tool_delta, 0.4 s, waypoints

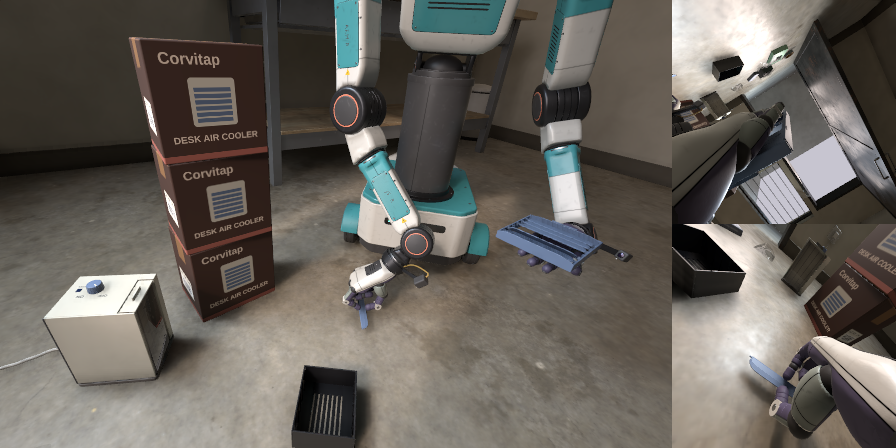R 94 558 578, -2 100 0, -100 -2 -6, 0, tips 18 35 104, 19 60 104, 7 33 73, -8 29 67, -17 31 59. L 426 237 471, -31 -86 -40, 75 -48 45, 26, tips 56 -104 74, 27 -141 91, 5 -150 97, -18 -142 93, -40 -121 80. Camera 575, 3 49 87, 100 -5 0

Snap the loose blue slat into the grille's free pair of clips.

R503504424500500495500t501503498i501496498m500500500r499500497l501500501 L500500500500500500501t500500500i500500501m500500500r500501500l500500500
